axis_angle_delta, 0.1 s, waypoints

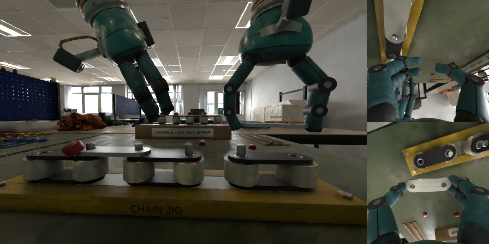R 385 -123 93, 0 0 -100, 24 97 0, 85, tips 0 -53 146, 12 49 147, -12 49 146. L 411 50 101, 32 -36 -88, 91 38 18, 25, tips 0 22 129, 12 -20 131, -12 -21 130. Base. Camera 187 1 101, 100 3 -5, 3 -100 0

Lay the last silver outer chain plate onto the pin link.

right position: -0.3 0.2 0.3; rotation: -0.21 -0.36 0.91 0.9; gripper: 7.0; thumb: 0.0 0.9 0.0; index: 0.0 -0.7 0.0; middle: 0.0 -0.9 0.0
left position: -0.2 0.2 0.1; rotation: 0.82 -0.31 0.48 0.4; gripper: 2.6; thumb: 0.0 0.0 0.0; index: 0.0 0.0 0.0; middle: 0.0 0.0 0.0
base: -3.3 0.3 7.4
